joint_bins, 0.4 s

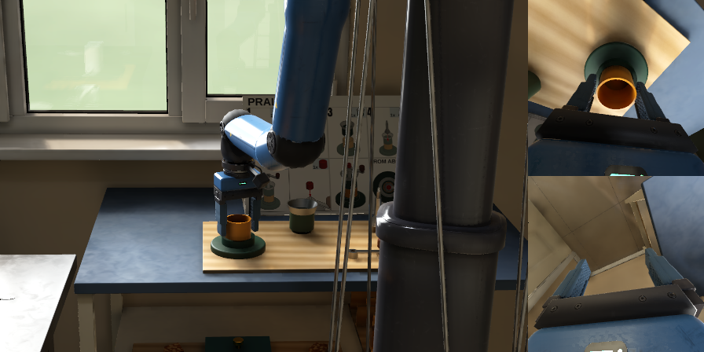R joints 14 27 78 0 -105 -14, 578 -343 970, 0 0 -100, 0 100 0, 94. L joints 33 8 79 0 -86 4, 418 436 819, 1 0 -100, -60 80 0, 64. Torso joints 789. Base. Camera -1301 -18 1513, 93 21 -31, 23 -97 2

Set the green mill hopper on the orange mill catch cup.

128 128 127 128 128 128 255 111 132 153 128 99 147 255 128 128 128 128
